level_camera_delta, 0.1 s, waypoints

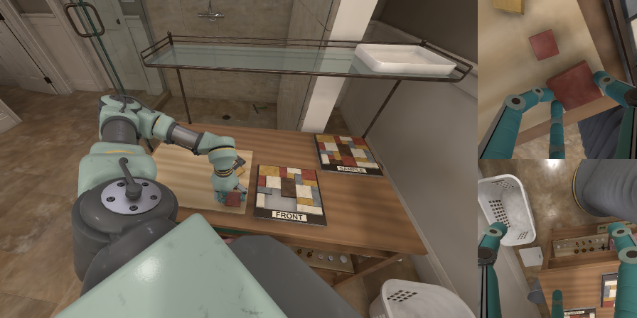R 431 387 -42, 0 100 0, -68 0 73, 142, tips 0 -82 147, 71 41 147, -71 41 147. L -49 584 370, 0 100 0, 99 0 -15, 44, tips 0 62 146, 11 -9 146, -12 -8 148. Base. Head 47 46. Camera 622, 0 72 70, 100 0 0

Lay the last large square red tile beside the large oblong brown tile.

R501500499500500500500 L550474496500500500486t500491500i499503499m501506498 B500500500 E499500
